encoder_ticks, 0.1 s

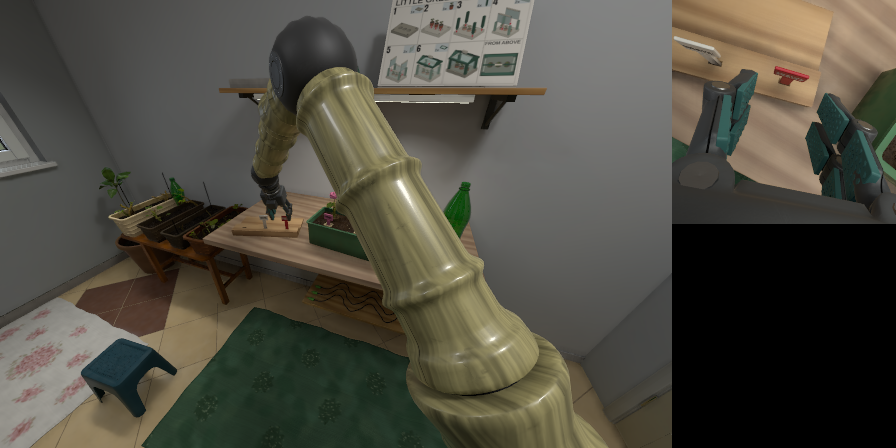R joints 135 -4 1 81 -22 -34 -128, 958 -226 134, 38 -23 -90, -53 -85 -1, 58. Torso joints 526. Base. Head -28 31. Camera 130 -43 578, 76 -40 -52, -47 -88 0
3585,2006,2057,2970,1794,1659,590,58,526,0,0,2048,1730,2402

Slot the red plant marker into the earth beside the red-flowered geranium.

3580,2006,2056,2967,1792,1659,588,58,526,0,0,2048,1732,2402
